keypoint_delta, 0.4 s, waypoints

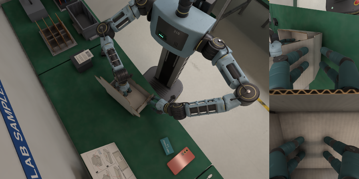R -53 1085 469, 0 100 0, 74 0 -67, 40, tips 19 -28 131, 19 28 131, -19 28 130, -19 -28 131. L 132 997 348, -49 75 44, 56 66 -51, 24, tips 19 20 131, 19 -20 131, -19 -20 131, -19 20 131. Base. Camera 1102, 2 91 40, 100 -2 0

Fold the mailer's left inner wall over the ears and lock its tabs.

R500508501496500503503500497t500498501i500501500m500500501r500500500 L445489549540525464526537477t500500500i500499500m500500500r500500500 B500500500
